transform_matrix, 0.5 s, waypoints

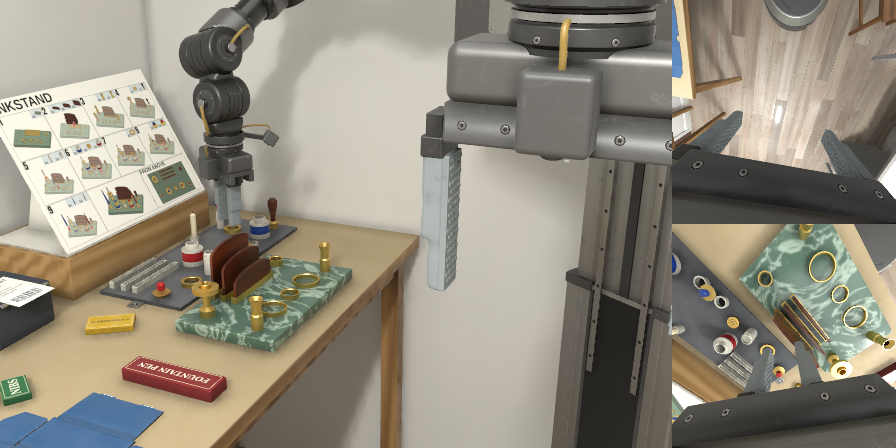R 308 -553 946, 0 0 -100, -6 100 0, 30. L 569 395 1233, 0 -1 -100, -50 87 -1, 110. Base. Camera 858 633 1398, -52 -79 -34, -83 55 -1
right matrix: -0.998 -0.060 0.001 0.308 -0.060 0.998 -0.003 -0.553 -0.001 -0.003 -1.000 0.946; gripper: 0.030
left matrix: -0.868 -0.496 0.002 0.569 -0.496 0.868 -0.005 0.395 0.001 -0.005 -1.000 1.233; gripper: 0.110
base: 0.000 0.000 0.000

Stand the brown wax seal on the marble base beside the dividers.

right matrix: -0.989 0.151 -0.002 0.170 0.151 0.989 0.003 -0.701 0.002 0.003 -1.000 0.923
